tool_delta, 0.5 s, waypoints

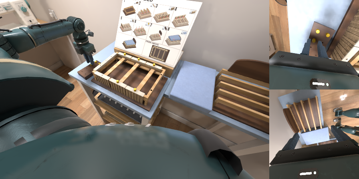R 490 112 233, 0 100 0, -52 0 -86, 110. L -275 408 544, -1 100 0, 86 0 -52, 24. Base. Head 31 52. Camera 461, 0 78 62, 100 0 0

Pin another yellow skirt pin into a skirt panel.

R500500500 L500500515 B500500500
